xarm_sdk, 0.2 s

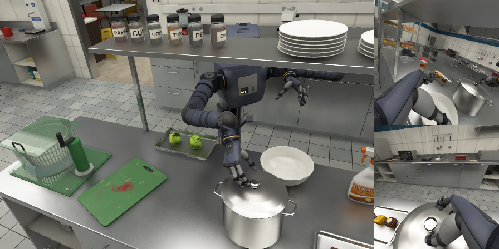R 780 -382 270, 49 39 -78, 64 -77 2, 72, tips 15 4 125, 24 90 126, 6 90 125, -10 40 66, -21 39 60. L 474 8 334, 42 -74 -52, -90 -38 -19, 96, tips 15 12 123, 21 -106 124, 4 -106 125, -13 -107 122, -28 -104 102. Camera 1393 -780 978, -80 24 -55, 34 94 -9
right.set_servo_cartesian([779.9, -382.1, 269.5, 178.5, -39.0, 40.8])
right.set_gripper_position(634)
right.move_thumb(15.2, 3.6, 124.6)
right.move_index(24.1, 90.4, 125.7)
right.move_middle(6.0, 90.0, 125.3)
right.move_ring(-9.7, 40.2, 66.3)
right.move_little(-21.3, 39.1, 59.8)
left.set_servo_cartesian([474.0, 8.5, 333.8, -160.2, -56.3, -83.7])
left.set_gripper_position(850)
left.move_thumb(15.0, 12.0, 123.1)
left.move_index(21.1, -105.6, 124.2)
left.move_middle(4.0, -106.2, 125.3)
left.move_ring(-12.6, -106.9, 121.5)
left.move_little(-28.2, -104.4, 102.2)

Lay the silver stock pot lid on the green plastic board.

right.set_servo_cartesian([779.9, -382.5, 269.3, 178.2, -39.1, 40.9])
right.set_gripper_position(636)
right.move_thumb(15.3, 3.4, 124.5)
right.move_index(24.1, 91.2, 125.7)
right.move_middle(6.0, 90.4, 125.3)
right.move_ring(-9.8, 40.3, 65.9)
right.move_little(-21.0, 38.4, 59.8)
left.set_servo_cartesian([473.7, 8.6, 333.9, -160.2, -56.3, -83.7])
